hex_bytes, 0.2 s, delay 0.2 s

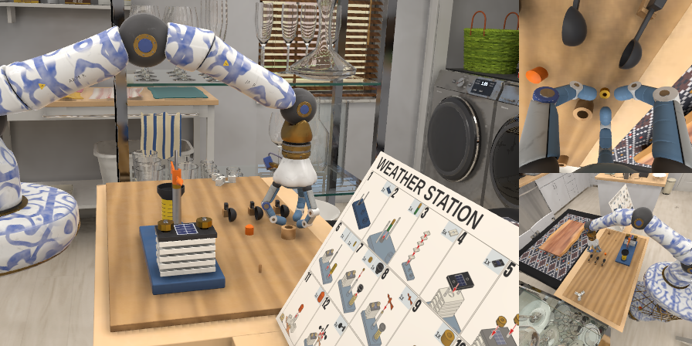R 83 431 1157, 0 100 0, 99 0 14, 29, tips 0 -22 133, 19 11 133, -19 11 133. Base. Camera 1336, 1 27 96, 100 -3 0

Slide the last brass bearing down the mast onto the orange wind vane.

8007FE825800800800DC68008197F77E27F47F281D7F37F1800800800
